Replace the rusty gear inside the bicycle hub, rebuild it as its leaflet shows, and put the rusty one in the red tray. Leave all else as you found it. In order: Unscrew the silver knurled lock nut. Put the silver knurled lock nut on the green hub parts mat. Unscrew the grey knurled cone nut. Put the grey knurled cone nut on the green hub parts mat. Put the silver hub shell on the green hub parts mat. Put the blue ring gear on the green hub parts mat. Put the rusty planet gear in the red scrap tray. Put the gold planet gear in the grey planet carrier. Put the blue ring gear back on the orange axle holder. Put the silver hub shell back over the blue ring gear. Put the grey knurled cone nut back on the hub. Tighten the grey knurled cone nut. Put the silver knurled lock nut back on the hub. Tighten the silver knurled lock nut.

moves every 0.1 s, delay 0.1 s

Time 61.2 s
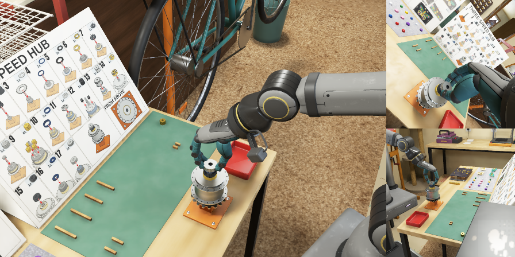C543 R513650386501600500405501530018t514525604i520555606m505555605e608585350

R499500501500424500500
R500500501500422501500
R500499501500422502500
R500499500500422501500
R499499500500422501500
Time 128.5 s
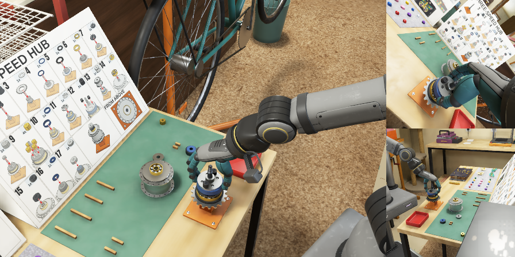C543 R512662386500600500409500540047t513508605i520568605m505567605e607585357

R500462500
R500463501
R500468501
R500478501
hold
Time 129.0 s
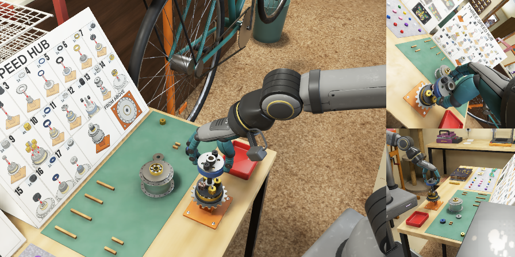C543 R513647386500600500409500540047t513508605i520568605m505567605e612587357

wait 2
R500499501
hold
R499499501
R494500500
R486500499
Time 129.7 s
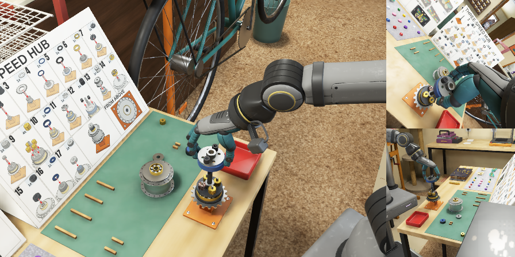C543 R512645386500600500409500540047t513508605i520568605m505567605e612587357

R473500497t500517498
R461501495
R450505494
R444510493
R444520493
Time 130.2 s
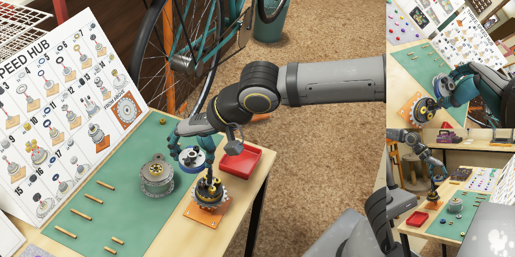C543 R501646385501600500409501540047t513508605i520568605m505567605e601584357

R448530493
R459543495
R468551497
R479556499
R487556500
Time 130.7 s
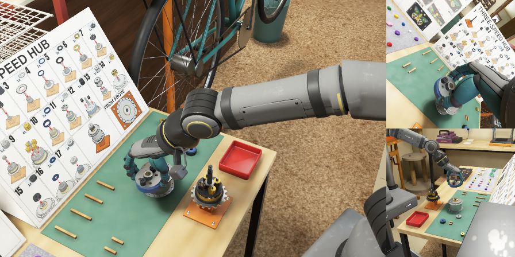C543 R481661382501600500408501540047t512508605i520568605m505567605e575586355

R494550500
R498541501
R500528501
R500517501t500513499i500493500m500493499
R500509500t500504500i500498500m500498500
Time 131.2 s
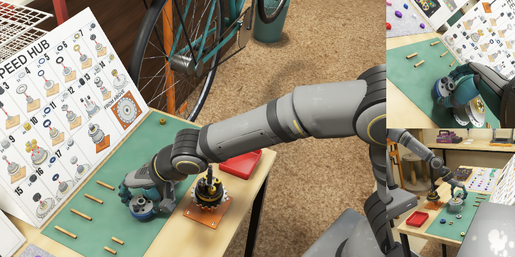C543 R478679382500600500409500540047t512508605i520568605m505567605e566589355

R500504500499500500500t500499500i500501500m500501500
Rt500499500i500501500m500501500
Rt500498500i500502500m500502500
R501499502500500500500t500498500i500503500m500502500
Rt500495500i500506500m500507500
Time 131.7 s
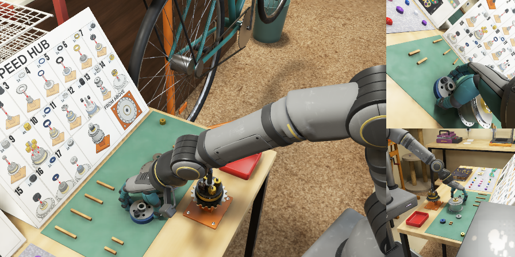C543 R478680382500600499408501540051t512506605i520570606m505569606e565589355

R501500501t500493500i500508500m500509500
Rt500495500
hold
hold
R500494501
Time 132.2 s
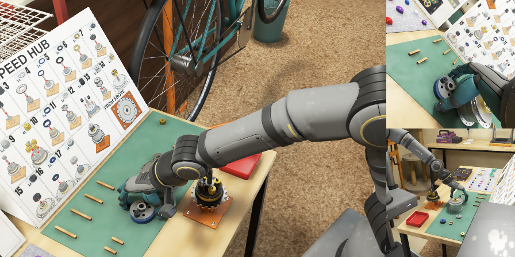C543 R478680382500600499408501540066t512500605i520578606m505578606e565589355

R500489501
R500480501
R501475501
R501474501
R501478501
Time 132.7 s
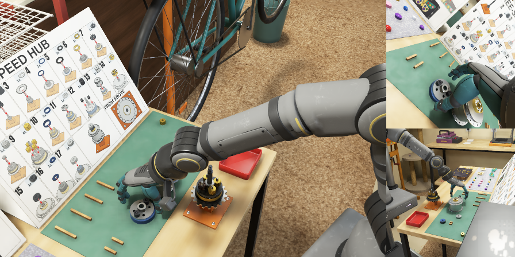C543 R478674382500600499408501540066t512499605i520578606m505579606e568588355

hold
R500493501
hold
hold
hold
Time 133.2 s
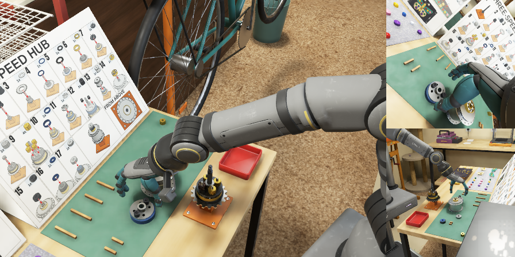C543 R478670382500600499408501540066t512499605i520578606m505579606e570587355

hold
Rt500499500i499502500m500495499
Rt501496500i497506500m499480493
Rt500493499i494509499m499463475
Rt500491499i494508499m500464462
Rm501478465
Ri498502499m501493480
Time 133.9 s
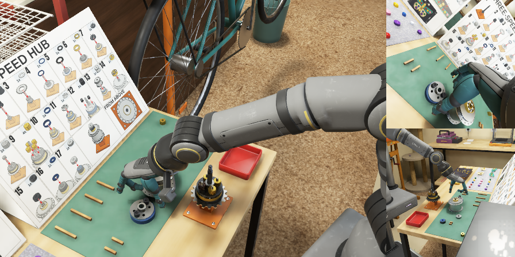C543 R478670382500600499408501540060t512490604i514587605m504538571e570587355

hold
Rm500500497
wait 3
R505494501502504499500t500510501i499494501
R511489501503509498500t500516501i499489501
R517483501505514497500t500515501i499488500
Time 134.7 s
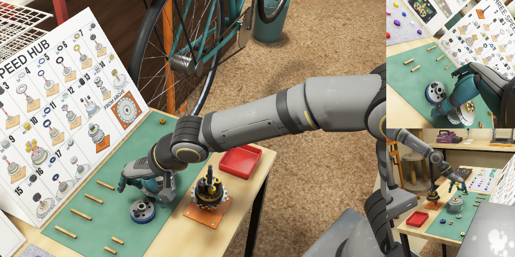C543 R479669382501600500409501542054t512494604i513583606m505537562e571587355

R520480502506517497500t500513500i500492499
R521479503508518496500t500513500i500493499
R521479503508519495500t500514500i500490500
R521479503508519494500t500512500i500488500
R521478503507519494500t500509500i500488500
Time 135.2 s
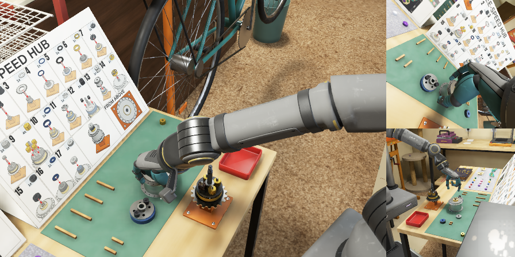C543 R486662382506600507420500560027t512513605i512570605m505537562e577585353

R521478503506519494500t500499500i500498500
R521479503506519494500t501503499i501494499m500500499
R522480503506519493500t500502500i500496500m500500501
R522481503506519493500t500502500m500499500
R523481502505519492500t500505499i500494499m500500499
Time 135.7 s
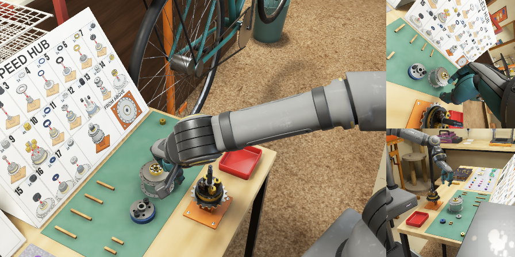C543 R495654384517598513439500579014t513521604i513559605m505537562e580584353

R523483503504519492500t500499500i500499500m500501500
R524485504504518492500t500504499i500496499m500501500
R523490504503518492500t500500501i500501501m500500501
R519501503503514493500t500502500i500498500
R512513502502511495500t501506499i501494499m500500498
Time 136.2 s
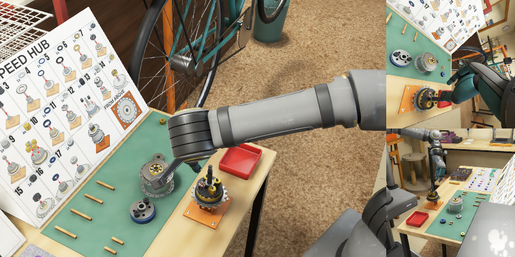C543 R505647384530594513461500592009t513524604i513554605m505537562e580585352

R506523502501506497500t500499500i500501500m500500501e489502492
R502528502i500502500m500500501
R500529501m500500501
R500529501
R501526501
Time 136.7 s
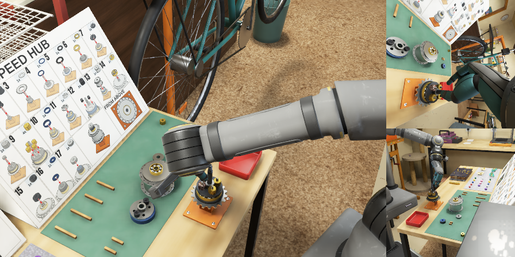C543 R508656385536593511471500596010t513523604i513555605m505537563e575586350

R501521501t500503500i500499500
R501514501t500505500i500497500
R500508501
Rt500504500i500496500
Rt500504500i500496500
